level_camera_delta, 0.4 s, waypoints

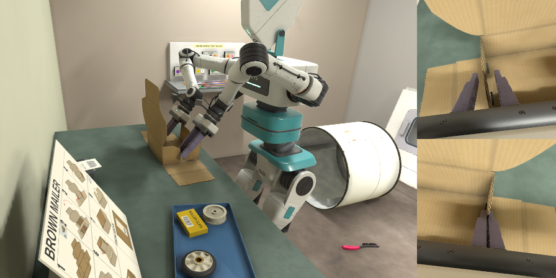R -201 535 1319, -58 77 -26, -41 0 91, 2. L -86 507 1118, -62 74 -27, -40 0 91, 36. Base. Camera 554, 1 37 93, 100 -4 0

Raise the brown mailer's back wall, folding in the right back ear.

R502517503503500495499 L499502500500500499464 B500500500
